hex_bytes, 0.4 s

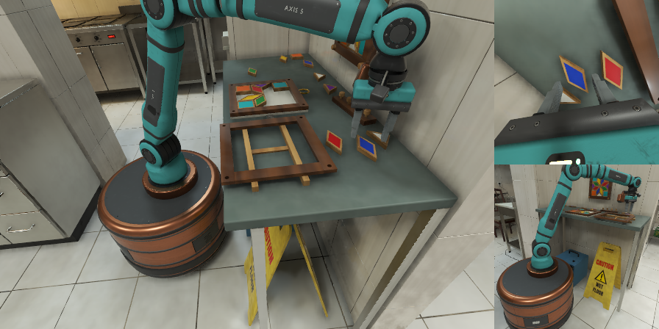R 271 325 495, 0 100 0, -95 -1 31, 56. Camera 1232, -4 63 78, 100 6 0

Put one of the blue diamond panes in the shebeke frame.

7FA7FF7EF8077FA7FB7D5
